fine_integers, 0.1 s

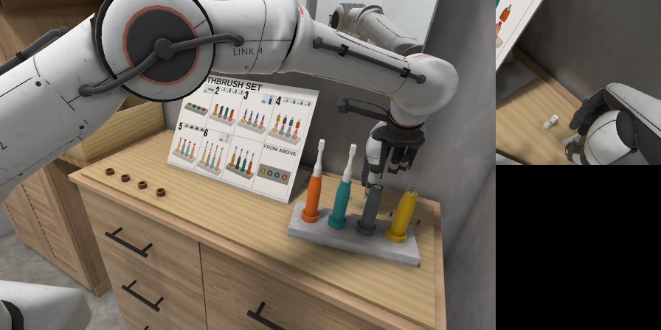R 522 -637 85, -9 2 -100, 95 -30 -9, 25, tips 21 43 177, 33 90 178, 9 89 178, -14 57 93, -31 55 84. Camera -77 -392 455, 87 9 -49, 11 -99 2
52215,-63680,8515,-24793,-18100,849,2492,2132,4326,17685,3333,9003,17817,882,8892,17831,-1402,5679,9347,-3070,5520,8422

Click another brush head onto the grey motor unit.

52215,-63680,6181,-24815,-18117,856,1611,2132,4826,17685,3333,8503,17817,882,8292,17831,-1409,5679,9340,-3040,5512,8424
